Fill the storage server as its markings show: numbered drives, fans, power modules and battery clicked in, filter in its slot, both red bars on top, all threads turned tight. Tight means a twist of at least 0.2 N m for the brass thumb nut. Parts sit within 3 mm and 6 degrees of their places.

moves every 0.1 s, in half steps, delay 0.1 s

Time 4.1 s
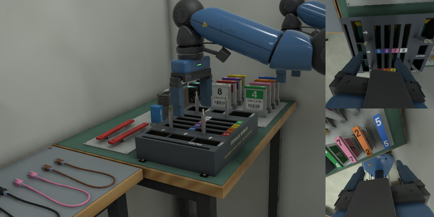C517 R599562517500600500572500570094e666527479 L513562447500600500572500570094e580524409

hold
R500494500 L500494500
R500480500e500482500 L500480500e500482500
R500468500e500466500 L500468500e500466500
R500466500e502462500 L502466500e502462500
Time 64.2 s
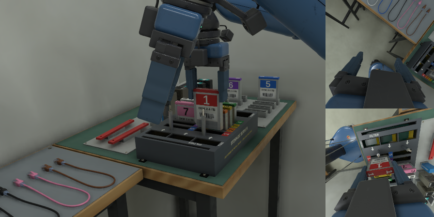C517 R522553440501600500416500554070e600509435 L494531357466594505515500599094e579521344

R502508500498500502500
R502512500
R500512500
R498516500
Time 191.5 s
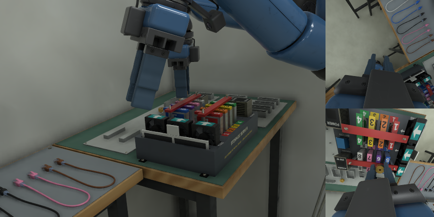C517 R504554453501600500483500402025e582503468 L488531361468594489471501596025e570521386

R460504464500484502500
R480508482498492502500
hold
R500500500
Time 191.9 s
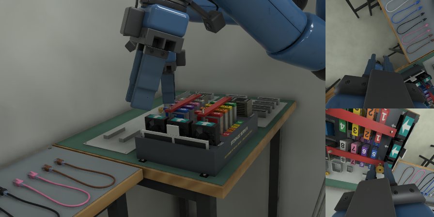C517 R499555447500600500491500400025e577498465 L488531361468594490471500596025e570521386

R502500502500500500500
R500500500
hold
hold
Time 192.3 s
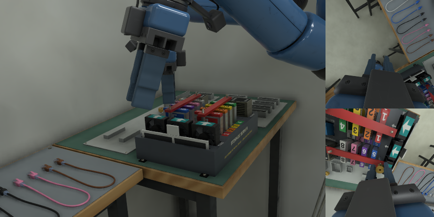C517 R499555447500600500491500400025e577498465 L488531361468594490471500596025e570521386

R502500498
R502502498502498500500
R502504498
R500504498
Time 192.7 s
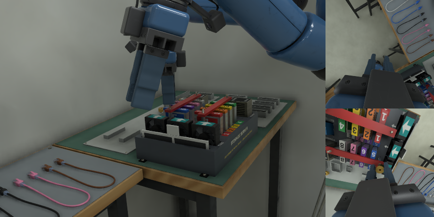C517 R499556447500600501492500400025e577498465 L488531361468594490471500596025e570521386

hold
R500502500
hold
R502502500
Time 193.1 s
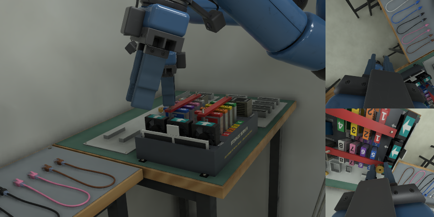C517 R499556447500600501492501400025e577498465 L488531361468594490471500596025e570521386

R502502502
hold
R500504502
R498502500
R498504500
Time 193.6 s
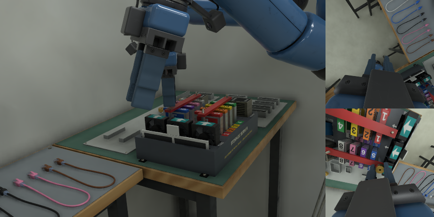C517 R499557447500600500492500400025e577497465 L488531361468594490471500596025e570521386

R500508500
hold
hold
hold
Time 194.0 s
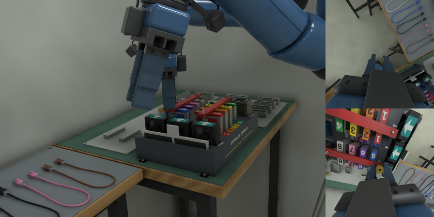C517 R499558447500600500492500400025e577498465 L488531361467594490471500596025e570521386

R500502498500532500500
R500502498500568500500
R500502500500588500500
R500502500500598500500
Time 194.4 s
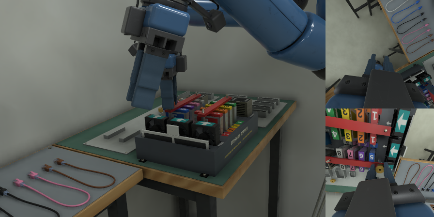C517 R499558447500600501460500409025e577497465 L488531361467594490471500596025e570521386

R500502500500602500500
R500502500500602500500
R500502500500602500500
R500500500500604502500
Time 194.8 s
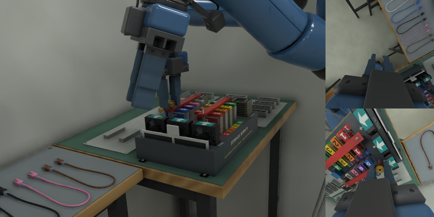C517 R499558447500600500408501462025e576497465 L488531361467594490471500596025e570521386

R500500500500604502500
R500500500500604500500
R500500500500602500500
R500500500500602502500
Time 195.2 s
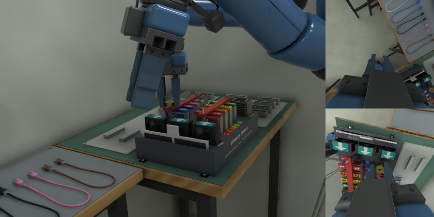C517 R499558447500600500408500539025e576497465 L488531361468594490471500596025e570521386

R500500500500602502500
R500500500500602500500
R500500500500602500500
R500500500502602502500
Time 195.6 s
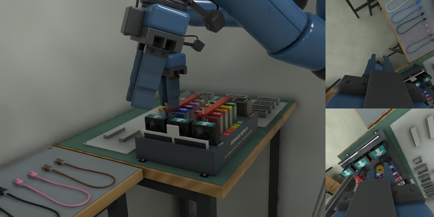C517 R499558447500600500461500592025e577497465 L488531361468594490471500596025e570521386

R500500500502602500500
R500500498500602500500
R500500498500604502500
R500500498500604502500
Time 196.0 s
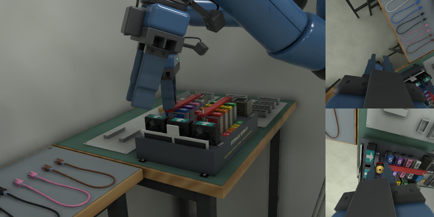C517 R499558447500600500537500593025e577497465 L488531361467594490471500596025e570521386

R500500500500602500500
R500500498500602500500
R500500498500602502500
R500500498500602502500
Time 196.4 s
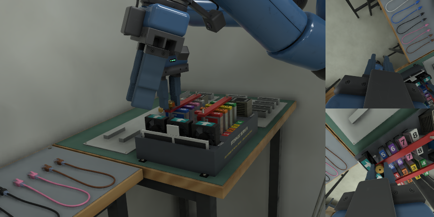C517 R499558447500600501592499540025e577497465 L488531361467594490471500596025e570521386

R500500498500602502500
R500500498500602502500
R500500498500602502500
R500500498500600502510
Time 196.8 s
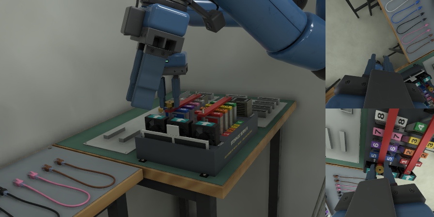C517 R499558447500600501593500464025e576497465 L488531361468594490471501596025e570521386

R500500498500592502508
R500500498500572502500
R500500498500514500500
R500500500500452500500
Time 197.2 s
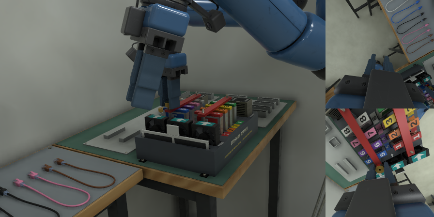C517 R499558447500600500558500419033e576497465 L488531361468594490471501596025e570521386

R500498500500416500500
R500500502500402500500
R500500502500398500500
R500500502500398500500
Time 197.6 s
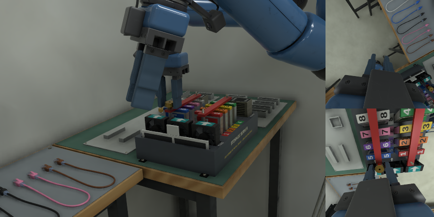C517 R499558447500600501595500469033e577497465 L488531361468594490471500596025e570521386

R500498500500398500500
R500498500500398498500
R500500500500398498500
R500500500500398500500
